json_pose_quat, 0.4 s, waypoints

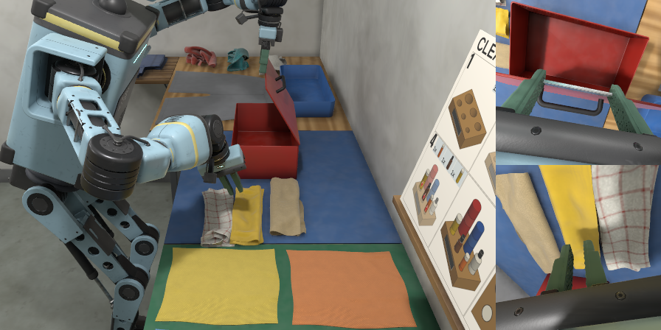R 417 -224 97, 32 24 -91, -94 -1 -34, 15. L 494 154 310, -12 0 -99, 2 100 0, 80. Base. Camera 460 -1312 769, -1 87 -48, 100 1 0
{"right": {"position": [0.417, -0.224, 0.097], "rotation": [0.204, -0.711, 0.672, -0.035], "gripper": 0.015}, "left": {"position": [0.494, 0.154, 0.310], "rotation": [0.059, -0.008, -0.998, -0.001], "gripper": 0.080}, "base": [0.000, 0.000, 0.000]}

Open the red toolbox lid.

{"right": {"position": [0.417, -0.224, 0.096]}, "left": {"position": [0.531, 0.152, 0.326], "rotation": [0.053, -0.008, -0.999, -0.001], "gripper": 0.070}}
